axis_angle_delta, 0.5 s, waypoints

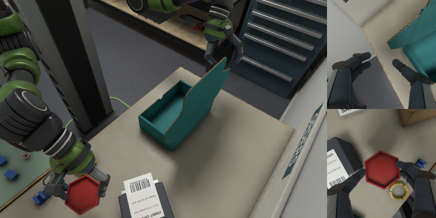R 546 -359 931, 18 -23 -96, -79 -62 0, 71, tips 0 -44 145, 12 41 147, -12 48 147. L 592 220 995, 55 -4 -83, -54 -78 -32, 48, tips 0 33 145, 12 -32 147, -12 -32 146. Base. Camera 787 -359 1447, -39 48 -78, 76 65 2

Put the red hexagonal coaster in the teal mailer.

right position: -2.6 21.7 -0.2; rotation: 0.46 0.30 0.84 7.3; gripper: 5.6; thumb: 0.0 1.2 -0.1; index: 0.0 -0.6 0.0; middle: 0.0 -1.5 -0.1
left position: 0.0 0.0 0.0; gripper: 4.8; thumb: 0.0 0.0 0.0; index: 0.0 -0.1 0.0; middle: 0.0 0.0 0.0
base: 0.0 0.0 0.0
